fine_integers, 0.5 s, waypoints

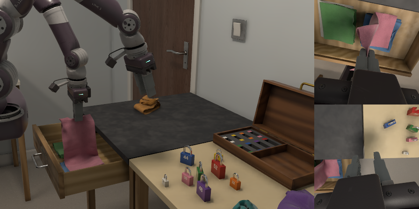R 485 -301 1049, 28 0 -96, 17 -98 5, 30. L 328 -41 898, 0 8 -100, 0 -100 -8, 5. Base. Camera 10 -1281 1363, 44 84 -31, 89 -46 2
48533,-30119,104948,30706,2822,4411,2992,32842,-4065,89820,-30580,-55,-21,508,0,0,0

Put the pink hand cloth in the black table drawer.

48548,-30110,104943,30698,2821,4410,2992,32827,4715,84917,-29720,-56,-71,423,0,0,0
